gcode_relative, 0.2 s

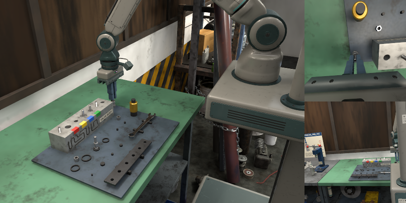R 559 182 61, -1 0 -100, 0 100 0, 6. Base. Camera -16 968 556, 40 -79 -47, -89 -45 0

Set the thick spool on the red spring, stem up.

G91 G1 X0.4 Y2.4 Z14.8 A0.0 B0.0 C0.0 S0.3
